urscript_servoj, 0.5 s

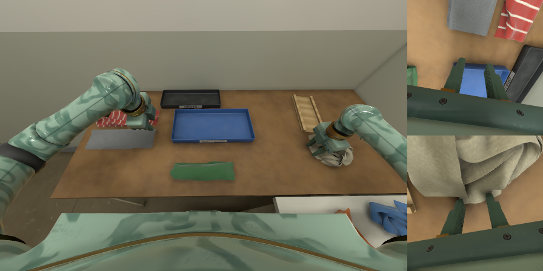R joints 17 60 -17 94 95 -108 -49, 404 -474 14, -2 0 -100, -99 -10 2, 35. L joints 54 43 -51 122 98 -129 17, 455 203 131, 26 0 -97, 97 1 26, 33. Torso joints 324. Base. Head 0 58. Camera 140 1 545, 53 0 -85, 0 -100 0
servoj([0.3008, 1.0534, -0.2886, 1.6492, 1.6580, -1.8789, -0.8590]) # right
rq_move(173) # right
servoj([0.9341, 0.7444, -0.8937, 2.1239, 1.7132, -2.2569, 0.2937]) # left
rq_move(179) # left
set_torso([0.324])
set_base([0.000, 0.000, 0.0000])
set_head([0.0017, 1.0120])

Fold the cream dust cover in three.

servoj([0.2892, 1.0526, -0.2860, 1.6444, 1.6562, -1.8673, -0.8632]) # right
rq_move(190) # right
servoj([0.9362, 0.7432, -0.8950, 2.1233, 1.7148, -2.2586, 0.2958]) # left
set_base([0.000, 0.000, 0.0001])
set_head([0.0032, 1.0116])
